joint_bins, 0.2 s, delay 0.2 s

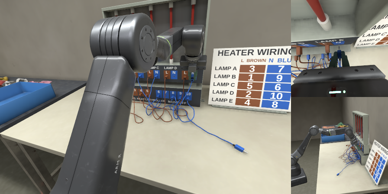R joints 24 49 36 3 69 -7, 728 -360 177, 42 -13 -90, -30 -95 0, 12. Torso joints 322. Base. Camera 45 -176 430, 89 8 -45, 5 -99 -9

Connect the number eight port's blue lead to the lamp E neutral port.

128 133 118 128 132 128 0 128 128 128 128
